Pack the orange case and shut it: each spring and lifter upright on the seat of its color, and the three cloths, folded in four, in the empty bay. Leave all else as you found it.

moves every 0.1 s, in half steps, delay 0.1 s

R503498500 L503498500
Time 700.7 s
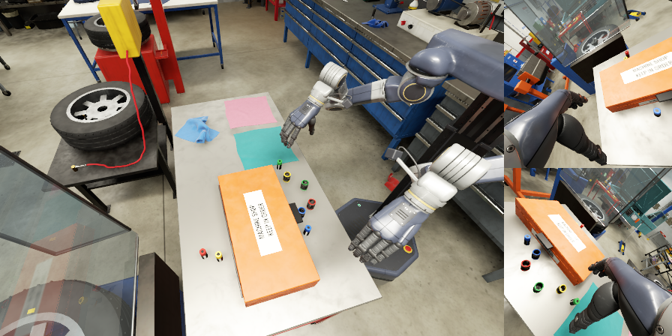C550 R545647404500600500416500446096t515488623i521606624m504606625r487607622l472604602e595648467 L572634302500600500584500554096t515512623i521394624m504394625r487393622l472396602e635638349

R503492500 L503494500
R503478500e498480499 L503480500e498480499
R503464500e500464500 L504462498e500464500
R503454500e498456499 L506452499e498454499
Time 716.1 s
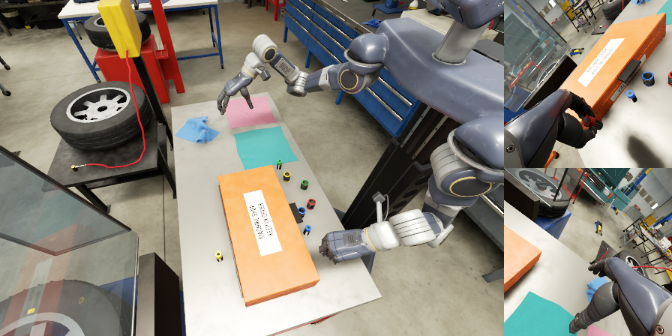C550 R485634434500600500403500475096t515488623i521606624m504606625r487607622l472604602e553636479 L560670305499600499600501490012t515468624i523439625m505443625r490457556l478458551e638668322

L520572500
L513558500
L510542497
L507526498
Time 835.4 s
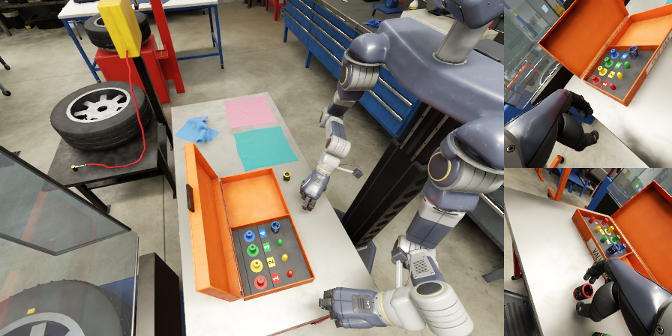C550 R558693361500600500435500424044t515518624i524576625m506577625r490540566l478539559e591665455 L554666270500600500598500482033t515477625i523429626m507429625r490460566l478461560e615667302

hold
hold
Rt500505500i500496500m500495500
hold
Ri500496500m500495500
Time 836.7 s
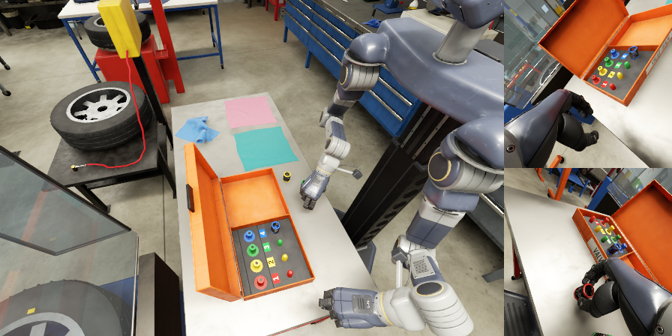C550 R558693361500600500435500424025t515525625i524565625m506566626r490540566l478539559e591665455 L554666270500600500598500482033t515477625i523429626m507429625r490460566l478461560e615667302

Ri500494500
Rt501506499i500498499m500497499
Rt502511497i499497498m500495498r500501498l501501498
Rt502511498i499498499r500500497
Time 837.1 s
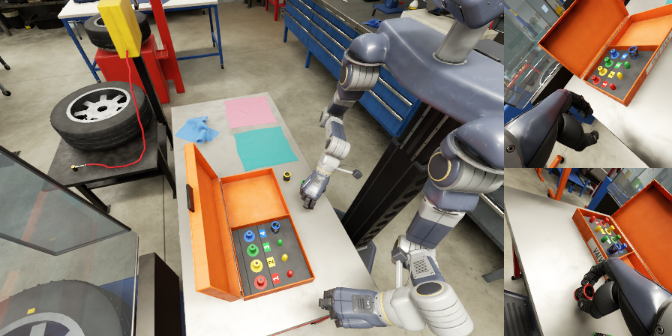C550 R558693361500600500435500424024t514525625i524562626m506566625r490540566l478539559e591665455 L554666270500600500598500482033t515477625i523429626m507429625r490460566l478461560e615667302

Ri499496499l501501497
Rt501510498i499494499m500495499r500500497
Rt501512497i499493498m500494498r500500497l500500498
Rl500500498
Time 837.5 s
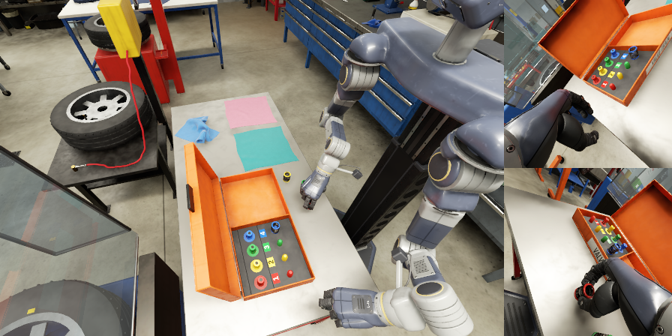C550 R558693361500600500435500424022t515527624i524563626m507565625r490540562l479540556e591665455 L554666270500600500598500482033t515477625i523429626m507429625r490460566l478461560e615667302

Ri499494498r500500497l500500498
Rl500501498
R502488501
R502468501m499495498r500501498l500501498
R502444501
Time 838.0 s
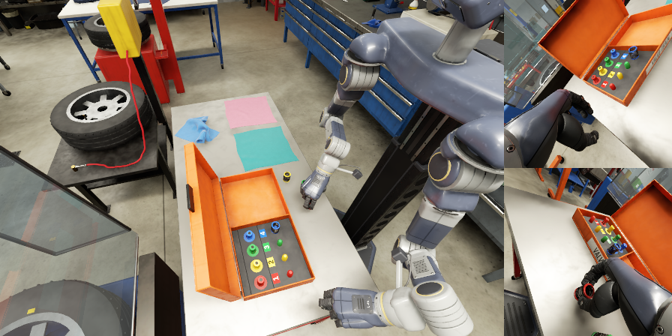C550 R558692361500600500435500424022t515527624i524563625m507565625r490540559l479541553e591665454 L554666270500600500598500482033t515477625i523429626m507429625r490460566l478461560e615667302

R502422501
R496418489t500512497r499501498l500501499
R487428467t500514497i499493498m500494498
R480450444501502498500t501516496m500493498
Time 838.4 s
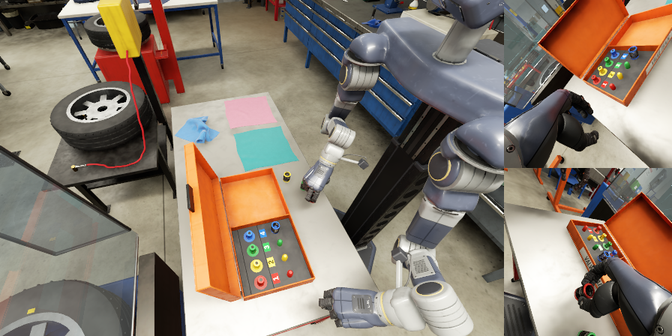C550 R557678360500600500435500424022t515527624i524563625m506565625r490541557l478542552e591669444 L554666270500600500598500482033t515477625i523429626m507429625r490460566l478461560e615667302

R477476426t501517495i499492497m500492497r500502499
R473492418500502500500
R471496417499504502500
R471496417499504502500e501486414
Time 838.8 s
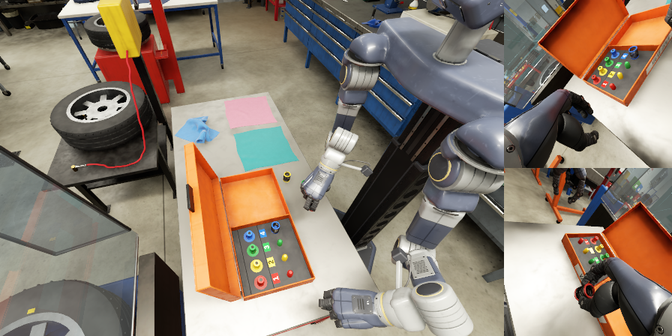C550 R552671345501600501434501425021t514528624i524562625m506565625r490543556l478542551e591671419 L554666270500600500598500482033t515477625i523429626m507429625r490460566l478461560e615667302

R470496418
R469498420499502502500
R464500419499504502500
R462500419497504500500
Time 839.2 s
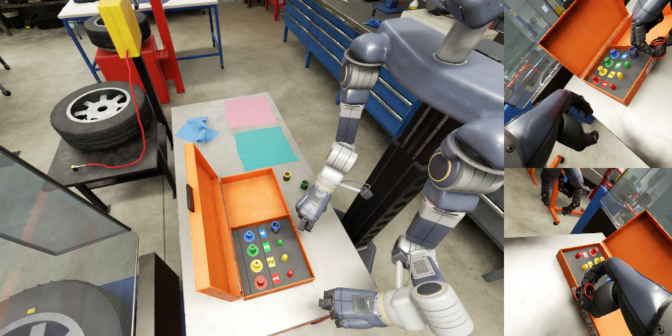C550 R545671327500600501432501427021t514528624i524562625m506565625r490543556l478542551e590667401 L554666270500600500598500482033t515477625i523429626m507429625r490460566l478461560e615668302

R459502422496504502500
R458502424498504503500
R458502424498504503500
R463510433496504502500
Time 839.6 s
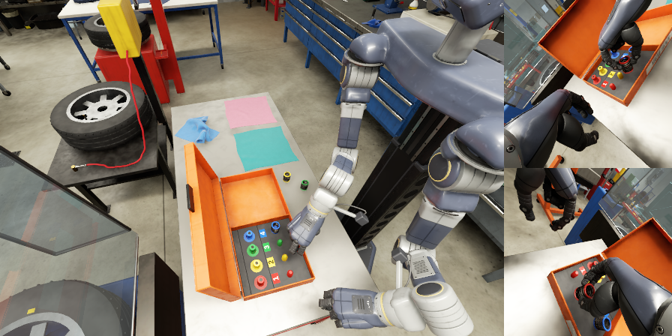C550 R536671309500600500430500428021t514528624i524562625m506565625r490543556l478542551e586660386 L554666270500600500598500482033t515477625i523429626m507429625r490460566l478461560e615668302

R473526451
R485534468
R492534484
R498524496
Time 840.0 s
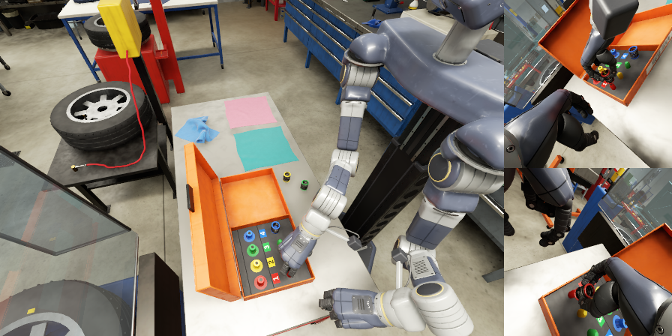C550 R529676297499600500429499430021t514528624i524562625m506565625r490543556l478542551e582654380 L554666270500600500598500482033t515477625i523429626m507429625r490460566l478461560e615668302

Rt502514496i499493498m500493497
Rt502511497i499495499m500494498
hold
hold
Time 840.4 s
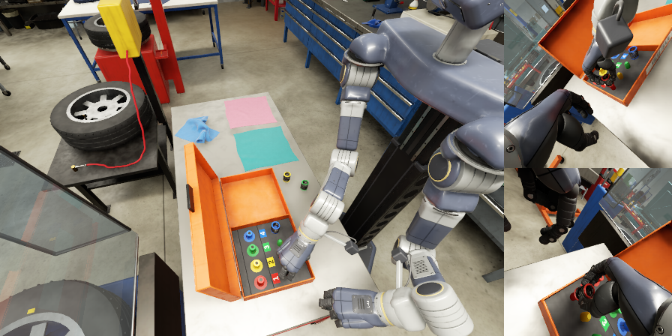C550 R529679296499600499429499430021t515528624i524563625m506565625r490543556l478542551e582655380 L554666270500600500598500481033t515477625i523429626m507429625r490460566l478461560e615668302

R500500503i499494498
R500504503
R502506504
R503506502
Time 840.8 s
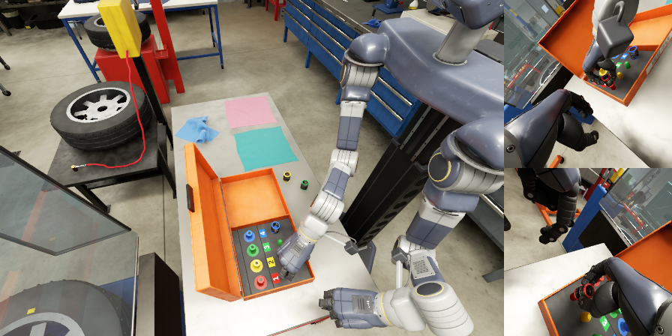C550 R529679296499600499429499430022t515527624i524563625m506565625r490543556l478542551e582655380 L554666270500600500598500482033t515477625i523429626m507429625r490460566l478461560e615668302

R502506501
R502508501
R500508503
R500508503
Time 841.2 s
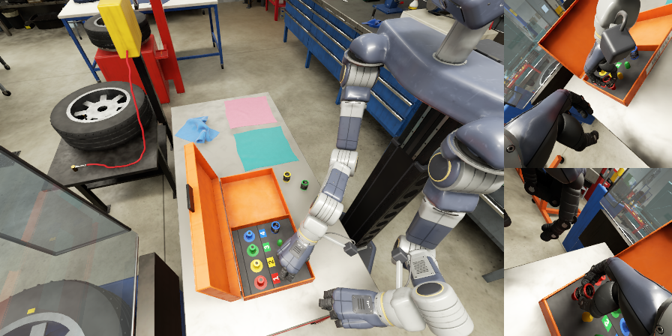C550 R529681296499600499429499430022t515527624i524563625m506565625r490543556l478542551e582655381 L554666270500600500598500482033t515477625i523429626m507429625r490460566l478461560e615668302

R500506503
R502506504
R503508502
R502508501
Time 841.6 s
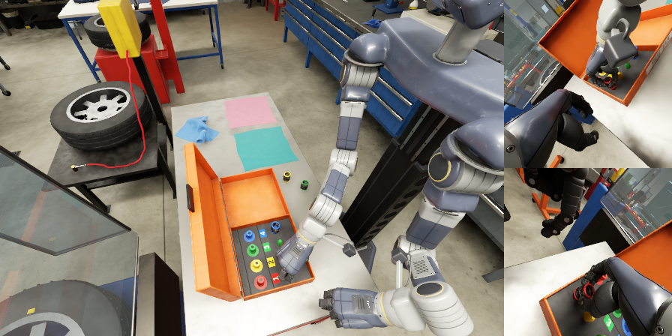C550 R529683296499600499429499430022t515527624i524563625m506565625r490543556l478542551e582656382 L554666270500600500598500482033t515477625i523429626m507429625r490460566l478461560e615668302

R502508501
R500508503
R500508503
R500506503
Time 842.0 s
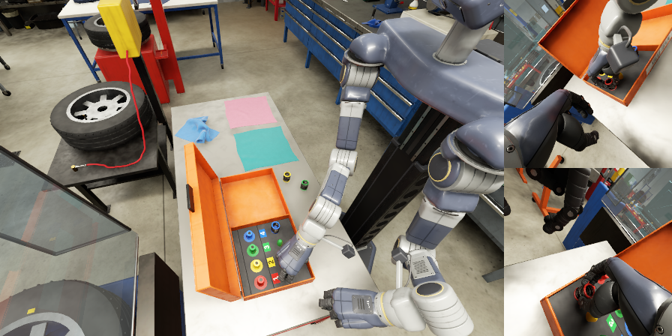C550 R529685296499600499429499430022t515527624i524563625m506565625r490543556l478542551e582656382 L554666270500600500598500482033t515477625i523429626m507429625r490460566l478461560e615668302

R503504502
R503504502
R502504501
R500504503
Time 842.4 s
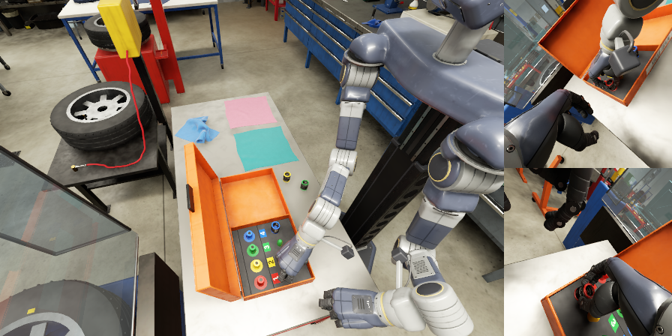C550 R529687296499600499429498430022t515527624i524563625m506565625r490543556l478542551e583657383 L554666270500600500598500482033t515477625i523429626m507429625r490460566l478461560e615668302

R500506503t501513497m500494497
R502508504t501514496i499493498m500493497
Rt501516496i499492498m500492497
Rt501517495
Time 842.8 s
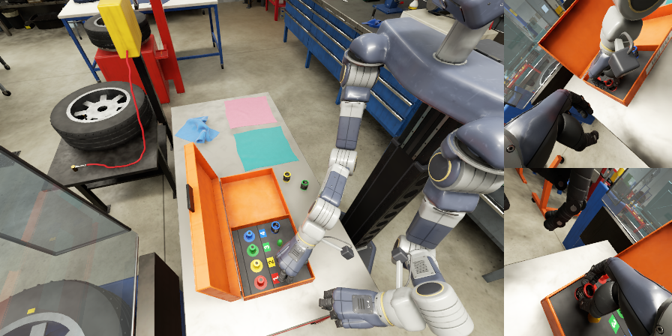C550 R529687296499600498429498430021t515528624i524562625m507565625r490543556l478542551e582657383 L554666270500600500598500482033t515477625i523429626m507429625r490460566l478461560e615668302

hold
hold
R502498501500500500500
hold
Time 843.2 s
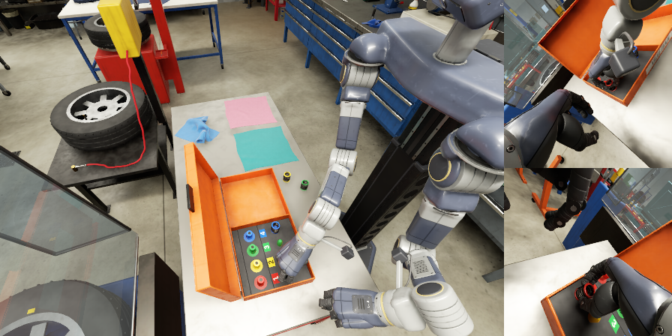C550 R529687296499600498429498430021t514528624i524562625m507565625r490543556l478542551e582657383 L554666270500600500598500482033t515477625i523429626m507429625r490460566l478461560e615668302

hold
R500500503
Rt502515496i498493498m499492497
Rt501507499i499497499m500496499
Rt500499500i500501500m500501500
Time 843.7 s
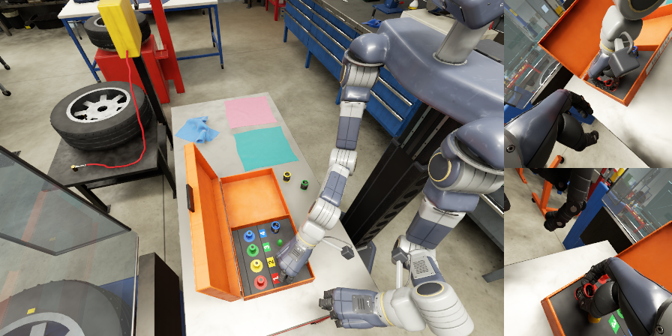C550 R529687295499600498429498430021t514528624i524562625m507565625r490543556l478542551e582657383 L554666270500600500598500482033t515477625i523429626m507429625r490460566l478461560e615668302

Rt500498500i501502500m500502500
Rt500497500i500503500m500503500
Rt500497500i500504500m500504500
Rt500491500i500511500m500509500r500499502l500499501
Rt500493500i500510500m500507500r500498506l501498505
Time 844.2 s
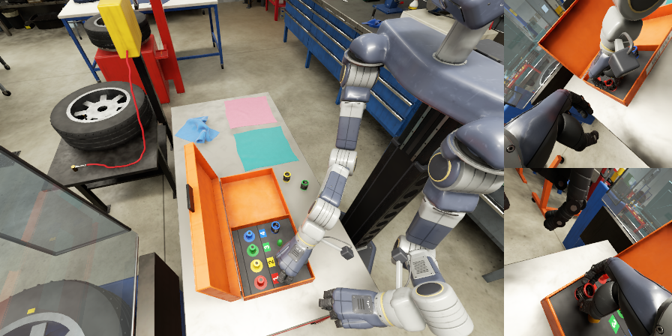C550 R529687296499600498429498430029t514524624i524566625m507569625r490543556l478542551e582657383 L554666270500600500598500482033t515477625i523429626m507429625r490460566l478461560e615668302

Rr500498504l500498503
Rt501499500i500505500r500497504l501498505
Ri500504500r500498504l500499504
Ri500504500l501499504
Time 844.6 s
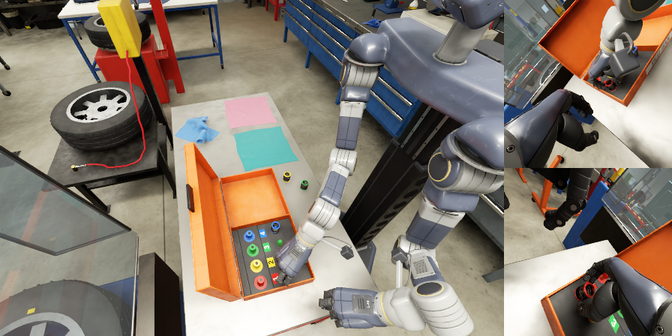C550 R529687296499600498429498430042t515518624i524574625m507575625r490540561l478539556e582657383 L554666270500600500598500481033t515477625i523429626m507429625r490460566l478461560e615668302

hold
Ri500504500r500500502
Rl500500501
hold
Ri501503501r500501501
R502496501
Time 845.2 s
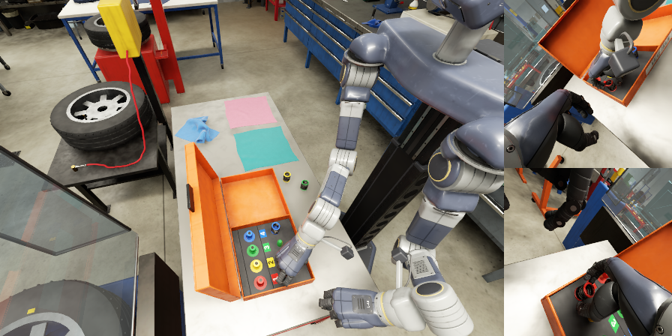C550 R529687296499600498429498430043t515518624i523576625m507576625r490539565l478539560e582657383 L554666270500600500598500482033t515477625i523429626m507429625r490460566l478461560e615668302

R503484502
R503466505
R502448520i500499500
R504438536501498498500
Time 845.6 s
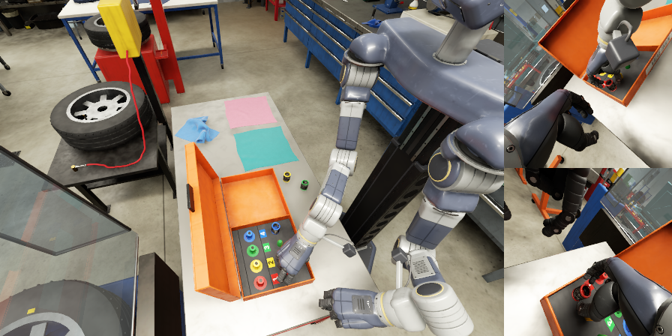C550 R529682296499600498429498430044t515518624i524578626m507576625r490540566l478539560e582656382 L554666270500600500598500482033t515477625i523429626m507429625r490460566l478461560e615668302

R505456562503496500500i500498499
R505482585503494500500
R504498595500492500500i500499500
R506500596500492500500t500499500m499501500
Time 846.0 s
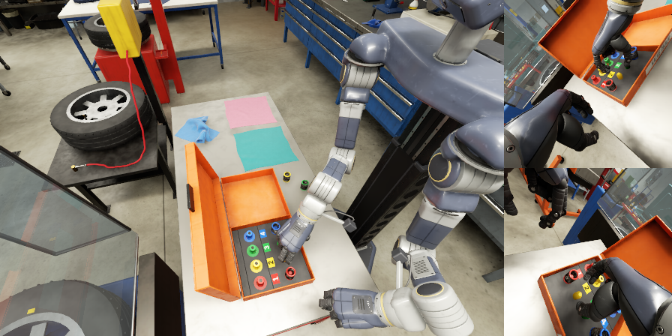C550 R530675310499600499431499427043t515518624i524576625m507576625r490540566l478539560e583660387 L554666270500600500598500481033t515477625i523429626m507429625r490460566l478461560e615668302

R506500596501494498500
R504500595501494498500
R504500595501492498500
R504500595501492498500i500501500
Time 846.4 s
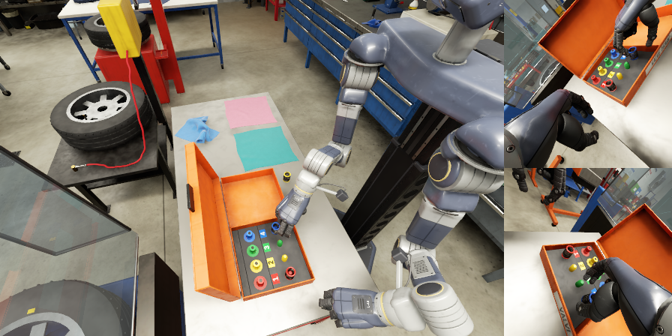C550 R531675331499600499435499424044t515517624i524576626m506576625r490540566l478539560e585667402 L554666270500600500598500481033t515477625i523429626m507429625r490460566l478461560e615668302

R506500596501494498500
R506500596503494500500
R506498593502492501500
R506500593501492498500
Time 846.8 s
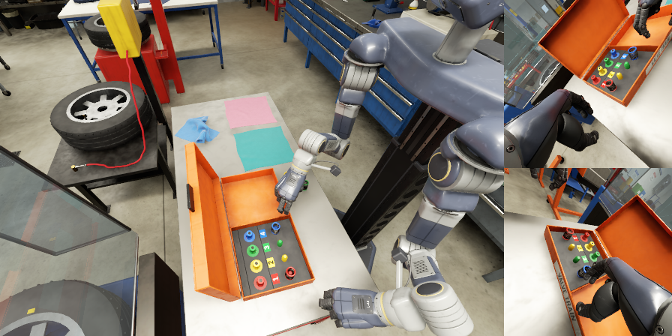C550 R532675351499600500440499420045t515517624i524577626m506576625r490540566l478539560e588670416 L554666270500600500598500481033t515477625i523429626m507429625r490460566l478461560e615668302

R506500593501494498500
R506500593501494498500
R507500595501492498500
R507500595500492500500t500499500m500501500
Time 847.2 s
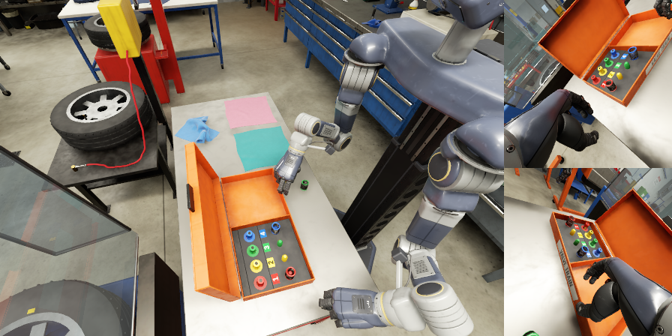C550 R533675372500600500444500417045t515517624i524577626m506576625r490540566l478539560e593671429 L554666270500600500598500482033t515477625i523429626m507429625r490460566l478461560e615668302

R509506593500494500500e536490551
R509514589501494498500e539486551
R511530567
R514544544
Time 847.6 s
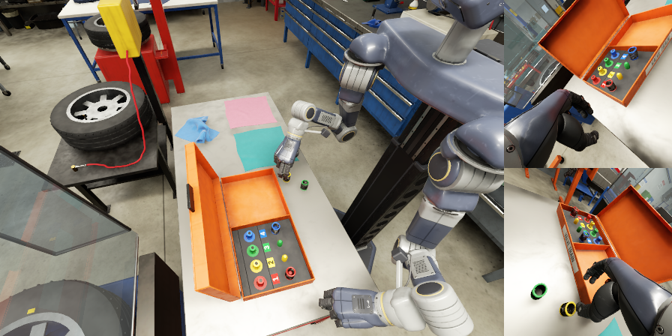C550 R535677391500600500448500414046t515516624i524577626m506577625r490540566l478539560e602669440 L554666270500600500598500481033t515477625i523429626m507429625r490460566l478461560e615668302

R514544524
R512534514
R508518506
R503506502
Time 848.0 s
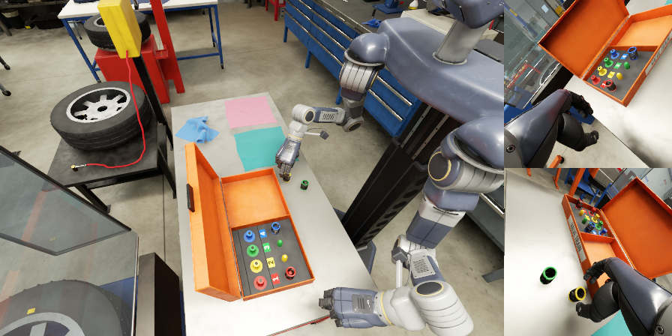C550 R538685396501600500448501414046t515516624i524577626m506577625r490540566l479539560e611663451 L554666270500600500598500482033t515477625i523429626m507429625r490460566l478461560e615667302

hold
hold
R500504500
R500512500t500501500m500499500
R500518500
